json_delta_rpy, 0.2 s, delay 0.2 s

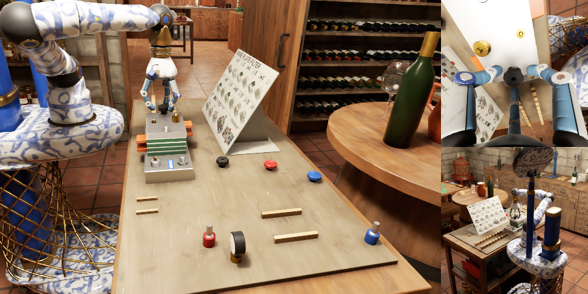R 373 -186 157, 0 1 -100, -65 76 1, 50, tips 0 -32 146, 29 16 146, -29 17 147. Base. Camera 329 -1116 479, 22 87 -45, 97 -22 4

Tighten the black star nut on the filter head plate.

{"arm": {"rotation": {"roll": 0.4, "pitch": -0.5, "yaw": 23.8}}}
